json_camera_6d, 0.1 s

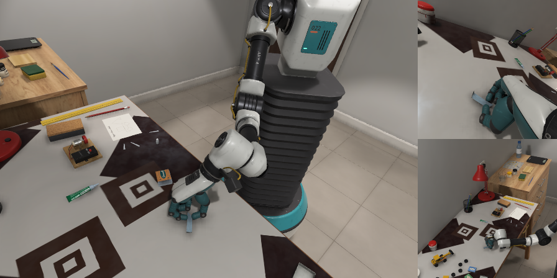R -53 206 608, -3 89 45, -99 4 -14, 3, tips 18 31 107, 19 54 108, 6 43 69, -10 41 61, -21 40 55. Camera 547, 7 -78 -62
{"arm": {"position": [-0.053, 0.206, 0.608], "rotation": [0.138, 0.447, -0.884, -0.990, 0.036, -0.137], "gripper": 0.003, "thumb": [0.018, 0.031, 0.107], "index": [0.019, 0.054, 0.108], "middle": [0.006, 0.043, 0.069], "ring": [-0.010, 0.041, 0.061], "little": [-0.021, 0.040, 0.055]}}

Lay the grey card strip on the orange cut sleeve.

{"arm": {"position": [-0.058, 0.184, 0.603], "rotation": [0.159, 0.474, -0.866, -0.987, 0.047, -0.156], "gripper": 0.001, "thumb": [0.018, 0.032, 0.106], "index": [0.019, 0.052, 0.106], "middle": [0.006, 0.043, 0.069], "ring": [-0.010, 0.041, 0.062], "little": [-0.021, 0.040, 0.055]}}
